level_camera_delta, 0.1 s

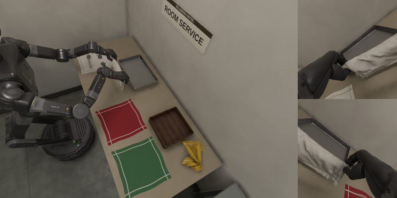R -127 936 805, 18 98 8, 88 -19 44, 0, tips 17 44 122, 22 60 125, 4 58 125, -13 53 122, -28 55 109. L -238 934 1029, 18 98 9, -88 20 -44, 0, tips 16 -46 122, 20 -60 126, 4 -55 124, -13 -52 122, -27 -53 109. Base. Camera 1875, 7 82 56, 100 -8 0

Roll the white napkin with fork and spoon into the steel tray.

R504500502501500499501t502525487i498482493m500492496r500500500l500500500 L503500502500499499500t502478488i499519493m500505498r500500500l500500500 B500500500
